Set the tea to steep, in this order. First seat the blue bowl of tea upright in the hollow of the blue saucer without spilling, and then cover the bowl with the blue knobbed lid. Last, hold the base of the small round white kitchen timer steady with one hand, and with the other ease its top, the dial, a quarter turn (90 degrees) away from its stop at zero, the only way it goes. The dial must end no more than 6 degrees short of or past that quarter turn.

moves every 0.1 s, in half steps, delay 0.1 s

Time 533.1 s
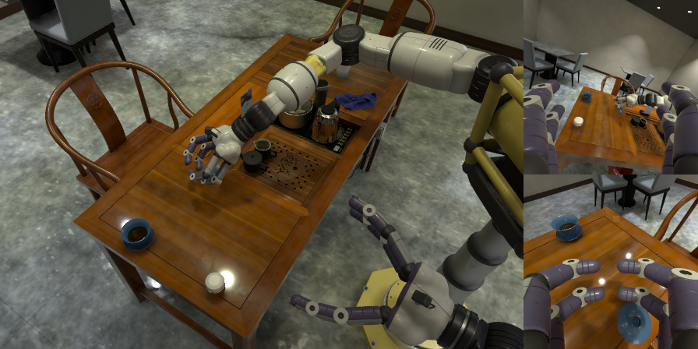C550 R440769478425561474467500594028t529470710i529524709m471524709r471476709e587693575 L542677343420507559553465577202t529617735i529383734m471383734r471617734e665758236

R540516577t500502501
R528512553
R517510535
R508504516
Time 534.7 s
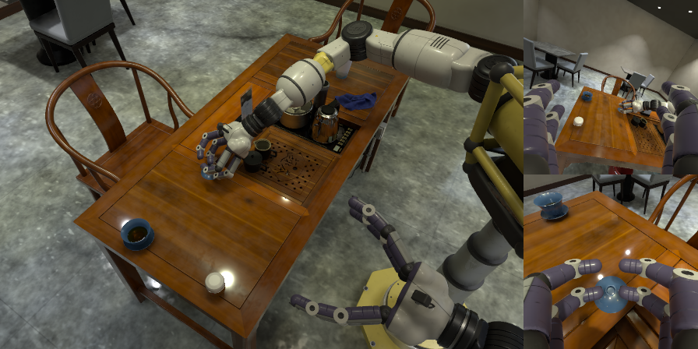C550 R448781493426562473466500594029t529472710i529527711m471527710r471473710e598695587 L542677343419507559553465577202t529617735i529383734m471383734r471617734e665758236

hold
Rt500506500i500495500m500495500r500505500
hold
Ri500495500m500495500r500505500
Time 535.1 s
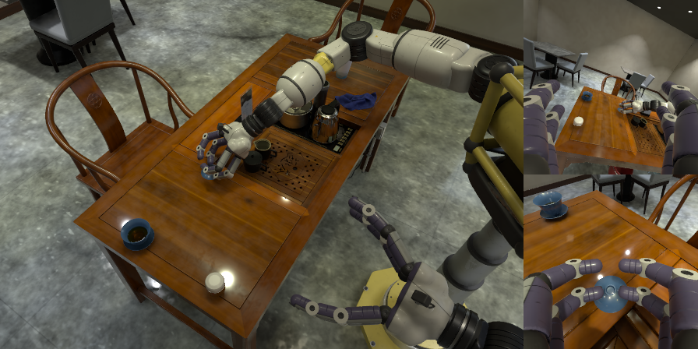C550 R448781493426562473466500594024t529475710i529525711m471526710r471474711e598695587 L542677343419507559553465577202t529617735i529383734m471383734r471617734e666758236

Rt500503500i500495500m500495500r500505500
Rt500502500i500495500m500495500r500505500
Rt500503500i500495500m500495500r500505500
Rt500503500i500495500m500495500r500505500
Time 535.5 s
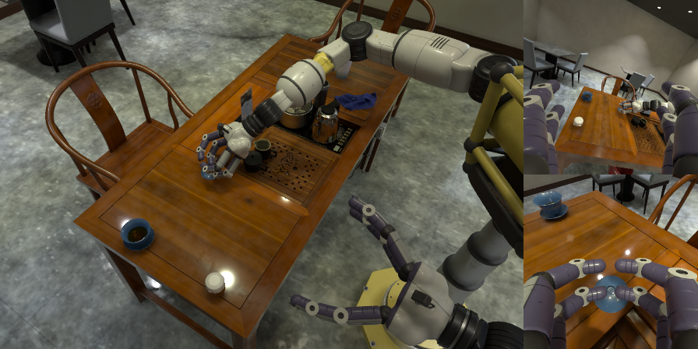C550 R448781493426562473466500594014t529480710i529519711m471520711r471480711e598695587 L542677343419507559553465577202t529617735i529383734m471383734r471617734e666758236

Rt500504500i500495500m500500499r500500499
R500500500t500504500i500495500m500500499r500500499
Rt500504500i500495500
Rt500504500i500495500
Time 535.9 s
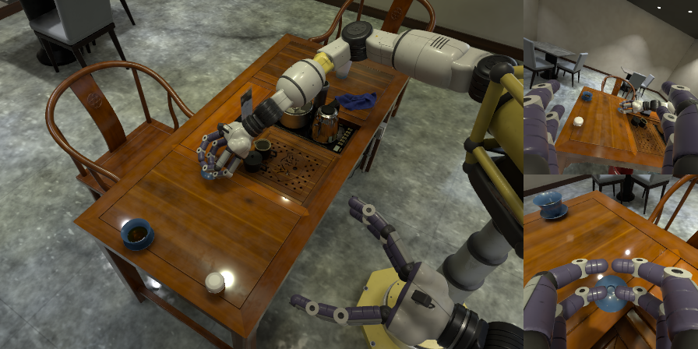C550 R448781493426562473466500594004t529484711i529513711m471520711r471480711e598695587 L542677343419507559553465577202t529617735i529383734m471383734r471617734e666758236

Rt500504500i500496500
Rt500504500
Rt500504500
Rt500500499i500497498m500498499r500502499
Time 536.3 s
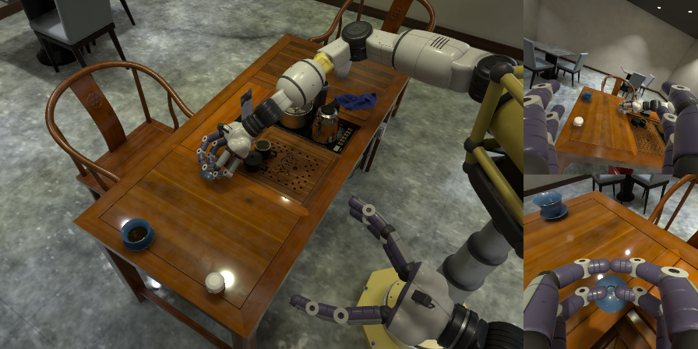C550 R448781493426562473466500594000t529488711i529511711m471520711r471480711e598695587 L542677343419507559553465577202t529617735i529383734m471383734r471617734e666758236

Rm500497499r500503499
Rt500501499i500495498m500496499r500504499
R500496500t500502499i500496498
R500492500
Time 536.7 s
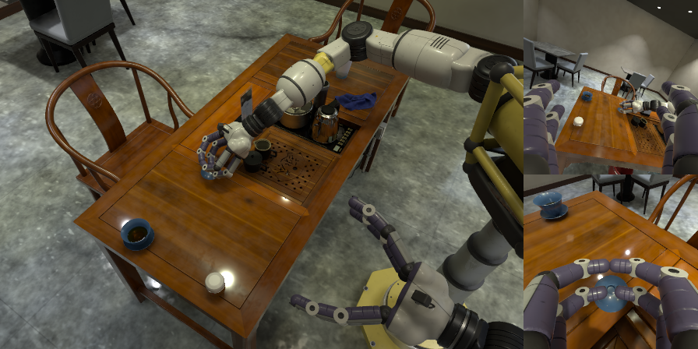C550 R448781493426562473466500594000t529487711i529509711m471520711r471480711e598695587 L542677343419507559553465577202t529617735i529383734m471383734r471617734e666758236

R500484500m500496498r500504498
R500476500
R500462500t500501499e499476504
R500452498e502470508
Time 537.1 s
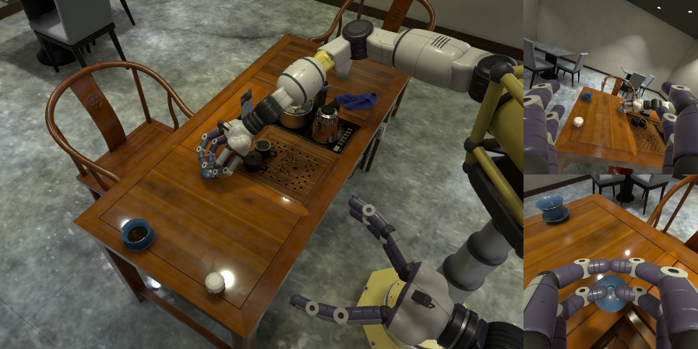C550 R448777493426562473466500594000t529487711i529509711m471520711r471481711e599694588 L542677343419507559553465577202t529617735i529383734m471383734r471617734e666758236

R500456498i500497498e501474506
R500468498
R498484500
Rt500501499
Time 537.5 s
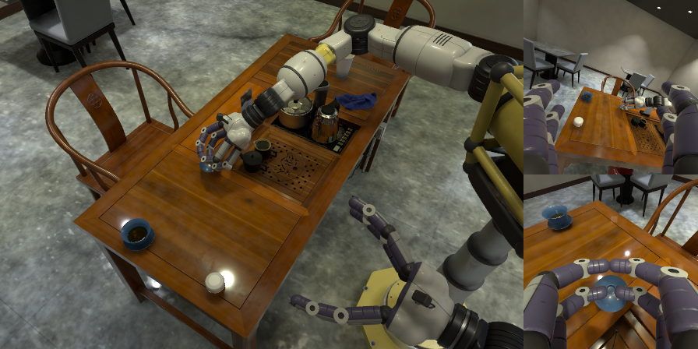C550 R448768493426562473466500594000t529487711i529509711m471520711r471481711e599689589 L542677343419507559553465577202t529617735i529383734m471383734r471617734e666757236

Ri500498499
hold
R500500498 Lt500494500i500506500m500506500r500494500
R490498484 Lt500488500i500512500m500512500r500488500
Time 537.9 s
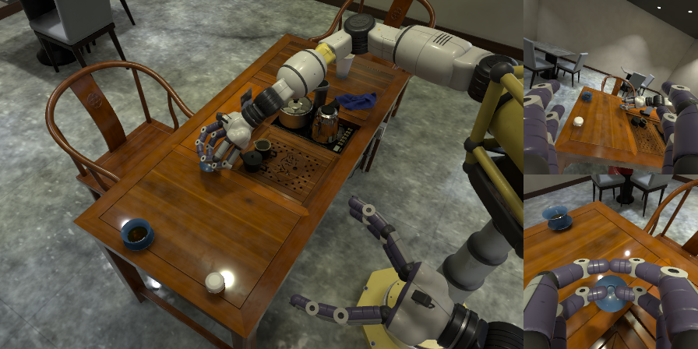C550 R448768493426562473466500594000t529487710i529509711m471520711r471481711e599689589 L542677343419507559553465577202t529617735i529383735m471383734r471617735e666758236

R477496467t500501499 Lt500489500i500512500m500512500r500488500
R464494445 Lt500491500i500511500m500511500r500489500
R454492433500502500500 Lt500494500i500511500m500511500r500489500
R445490421500504500500 Lt500495500i500511500m500511500r500489500
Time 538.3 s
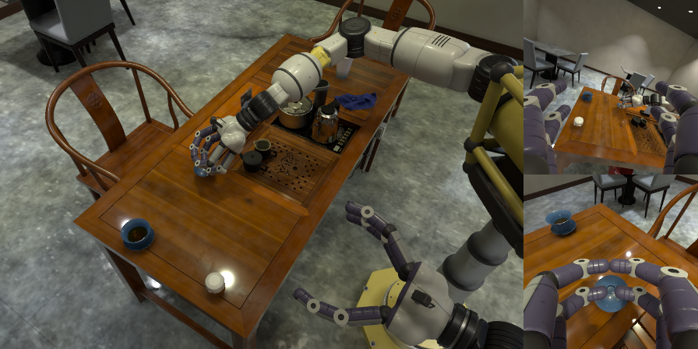C550 R442767485426562473465500594000t529487710i529509711m471520711r471481711e594690583 L542677343419507559553465577179t529603735i529398735m471398735r471602735e666758236

R438488410e433504414 Lt500494500i500511500m500511500r500489500
R437486404500504502500e434500407 Lt500493500i500511500m500511500r500489500
R437484406 Lt500492500i500511500m500511500r500489500
R438486410502504501500 Lt500492500i500511500m500511500r500489500
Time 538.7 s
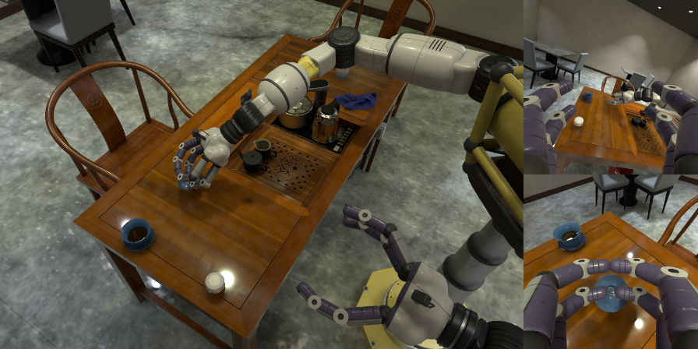C550 R429765466426562474467501594000t529487710i529509711m471520711r471481711e581690566 L542677343419507559553465577157t529594735i529412735m471412735r471588735e665758236

R436488409502506501500 Lt500491500i500504500m500504500r500496500
R437488406 Lt500491500i500505500m500505500r500495500
R437486404501504504500 Lt500491500
R436486407501504504500 Lt500501500i500504500m500504500r500496500
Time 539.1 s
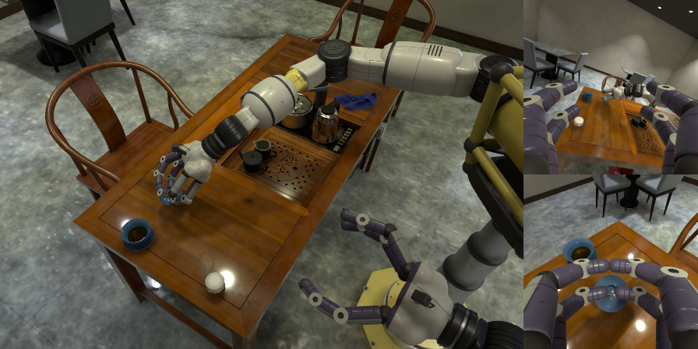C550 R415763447426563476469501595000t529487710i529509711m471520711r471481711e569691544 L542677343419507559553465577138t529583735i529420735m471420735r471580735e665758236

R438488410501506504500 Lt500494500i500515500m500515500r500485500
R438488408 Lt500497500i500501500m500501500r500499500
R441492412501504504500 Lt500491500i500508500m500508500r500492500
R445502421501504504500 Lt500499500i500493500m500493500r500507500
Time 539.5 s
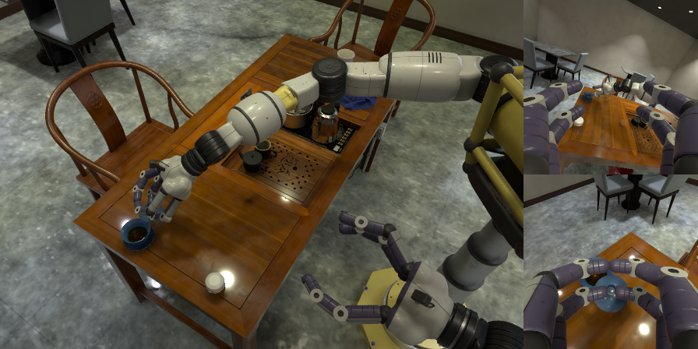C550 R402761427426563477470501596000t529487710i529509711m471520711r471481711e562691516 L542677343419507558553465577124t529578735i529428735m471428735r471572735e665758236

R455514435t500501499
R467518457
R477512473
R487506489
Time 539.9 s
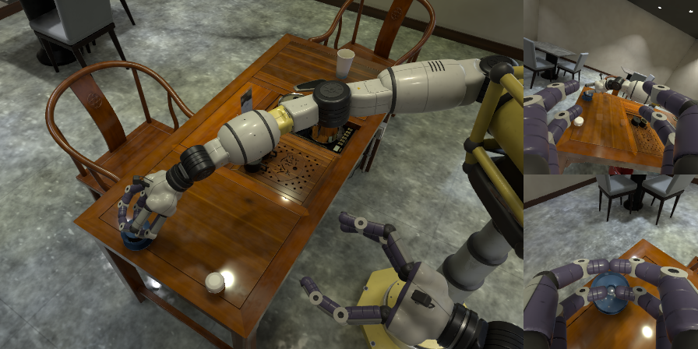C550 R394763415426563477471501596000t529487710i529509711m471520711r471481711e561694487 L542677343419507559553465577128t529577735i529423735m471423735r471577735e665758236

Li500499500m500499500r500501500
hold
hold
R500502500
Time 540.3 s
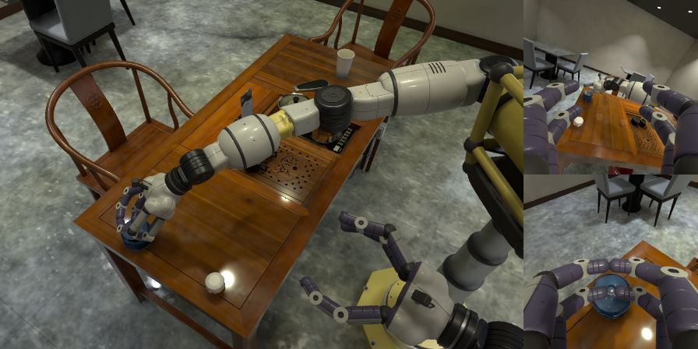C550 R392764414425562478472500596000t529486710i529509711m471520711r471481711e562694482 L542677343419507559553465577129t529577735i529423735m471423735r471577735e665758236

hold
hold
hold
hold
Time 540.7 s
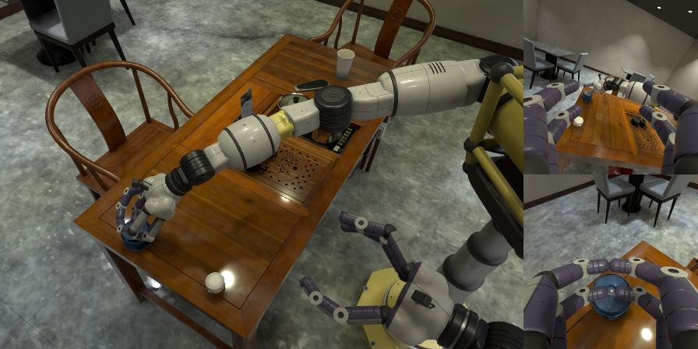C550 R392764414424562478472500596000t529486710i529509711m471520711r471481711e562695482 L542677343419507559553465577129t529577735i529423735m471423735r471577735e665758236

R500508500
R500516500
R502520500
R500514502
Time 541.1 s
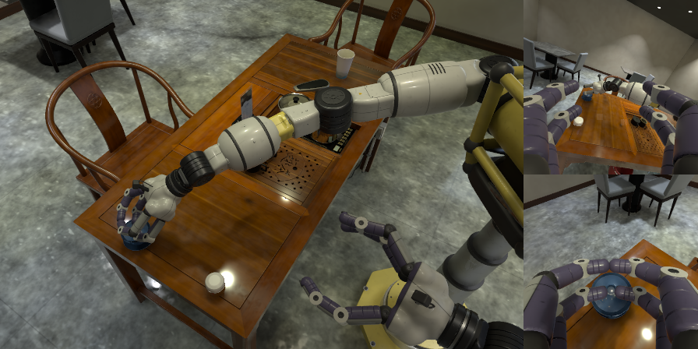C550 R393766414424562478472500596000t529486710i529509711m471520711r471481711e562695482 L542677343419507559553465577129t529577735i529423735m471423735r471577735e665758236

R500506502
R500502500
Rt500497500i500504499m500499498r500501498
Rt500489501i500513500m500504499r500496499
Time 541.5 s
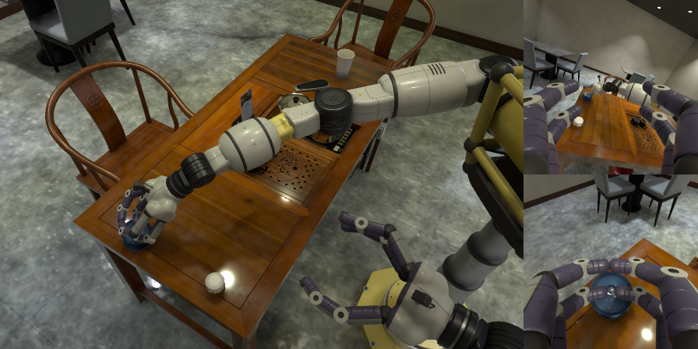C550 R393767414424562478472500596000t529486710i529509711m471520711r471481711e562696481 L542677343419507559553465577129t529577735i529423735m471423735r471577735e665758236

R500502500t500485501i500519501m500508500r500492500
Ri500516501r500492501
hold
Rm500502500r500498500
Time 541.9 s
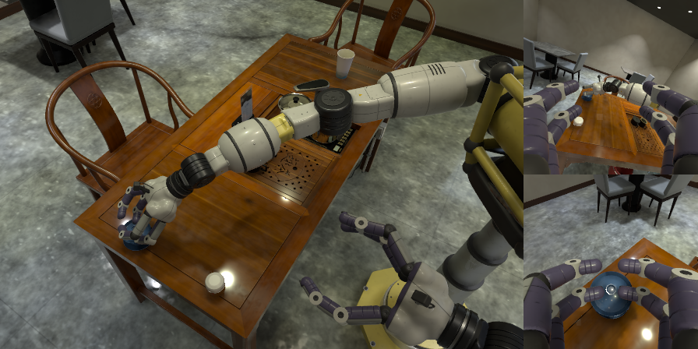C550 R393767414424562478472500596029t529472711i529527711m471527711r471473711e562697481 L542677343419507559553465577129t529577735i529423735m471423735r471577735e665758236

hold
Rt500501500i500499500
hold
hold
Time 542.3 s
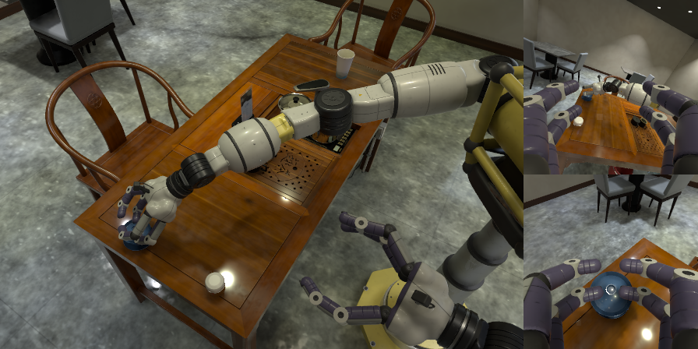C550 R393767414424562478472500596031t529471711i529528711m471528711r471473711e562696481 L542677343419507559553465577129t529577735i529423735m471423735r471577735e665758236

R502482501
R507464502
R509444504
R511436503
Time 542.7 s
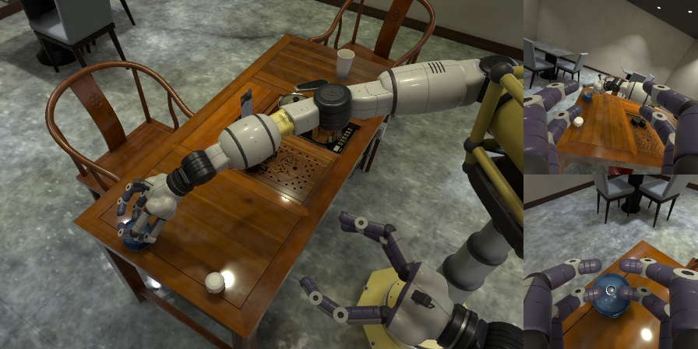C550 R393762414424561479473500596030t529472711i529527711m471528711r471472711e561695485 L542677343419507559553465577129t529577735i529423735m471423735r471577735e665758236

R509448502
R505464503
R502484501
hold
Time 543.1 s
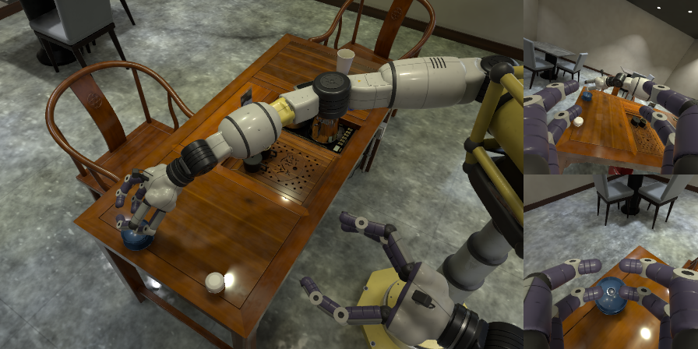C550 R395753415424561479473500596030t529472711i529527711m471528711r471472711e560689492 L542677343419507559553465577129t529577735i529423735m471423735r471577735e666758236

R500500500
hold
Rt500501500
Rt500514506i500493504m500493504r500507504
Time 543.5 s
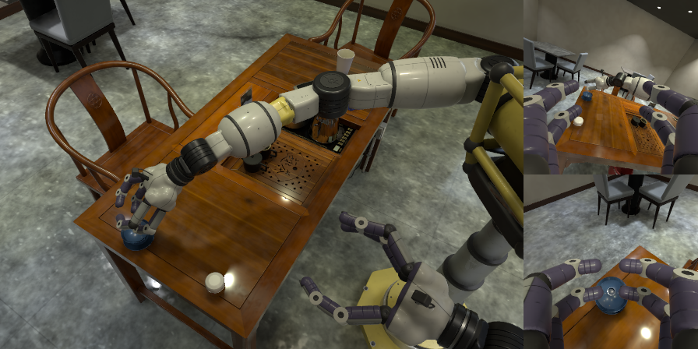C550 R395752415424562478472500596030t529472711i529527711m471528711r471472711e560688492 L542677343419507559553465577129t529577735i529423735m471423735r471577735e665758236

Rt500543513i500494524m500492525r500506524
Rt500569508i500489534m500493534r500511534
Rt500579489i500494530m500490529r500507530
Rt500557481i500487513r500510514
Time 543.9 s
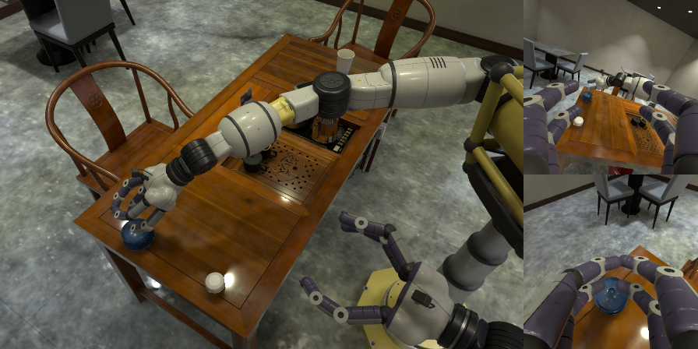C550 R395753415424562478472500596000t529518731i529534743m471525741r471476741e560688492 L542677343419507559553465577129t529577735i529423735m471423735r471577735e665758236

Rt500538478i500476501
Rt500526481i500475499m500494499r500507499
Rt497515488i500466492m500494494r500507494
Rt487501494i500459473m500492475r500510476
